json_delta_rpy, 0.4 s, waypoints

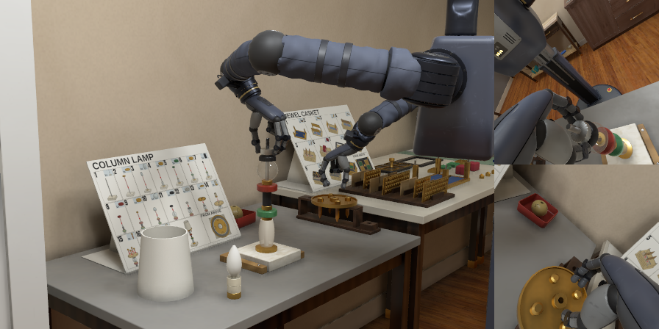R 449 -296 131, 0 0 -100, 99 -15 0, 43, tips 15 18 125, 24 76 125, 6 76 125, -10 40 66, -21 39 60. L 484 120 298, 0 0 -100, 100 1 0, 33, tips 15 -22 124, 23 -70 126, 6 -70 125, -11 -43 56, -22 -42 51. Base. Camera -209 1562 560, 45 -87 -19, -89 -46 0

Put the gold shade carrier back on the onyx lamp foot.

{"right": {"position": {"x": 0.0, "y": 0.4, "z": 0.4}, "rotation": {"roll": 0.0, "pitch": 0.0, "yaw": 0.9}, "grip": 0.46, "thumb": {"thumb_x": 0.1, "thumb_y": -0.2, "thumb_z": 0.0}, "index": {"index_x": 0.0, "index_y": 0.6, "index_z": 0.0}, "middle": {"middle_x": 0.0, "middle_y": 0.1, "middle_z": 0.0}, "ring": {"ring_x": 0.0, "ring_y": 0.0, "ring_z": 0.1}, "little": {"little_x": 0.2, "little_y": 0.0, "little_z": 0.1}}, "left": {"position": {"x": -0.1, "y": 1.9, "z": 0.6}, "rotation": {"roll": 0.0, "pitch": 0.0, "yaw": 50.0}, "grip": 0.37, "thumb": {"thumb_x": 0.1, "thumb_y": 0.4, "thumb_z": 0.0}, "index": {"index_x": 0.2, "index_y": -2.4, "index_z": 0.0}, "middle": {"middle_x": 0.0, "middle_y": -1.4, "middle_z": -0.1}, "ring": {"ring_x": 0.1, "ring_y": 1.8, "ring_z": 5.7}, "little": {"little_x": 1.0, "little_y": 2.5, "little_z": 4.9}}, "base": {"forward": 0.0, "left": -0.1, "turn_left": 0.0}}
